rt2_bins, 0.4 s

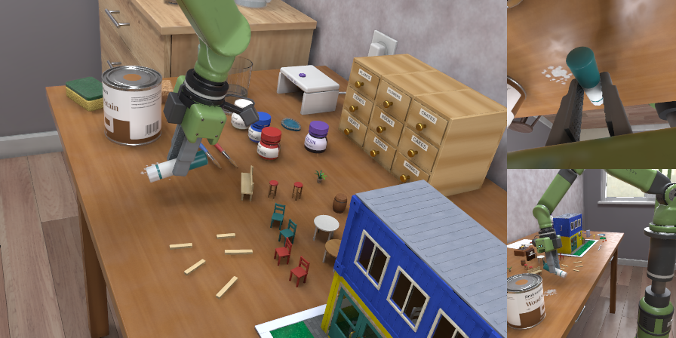R 434 139 48, -19 18 -97, -25 -96 -13, 24. Camera 75 -467 497, 55 64 -53, 80 -60 11

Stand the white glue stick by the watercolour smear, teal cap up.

0 121 145 141 127 70 114 206
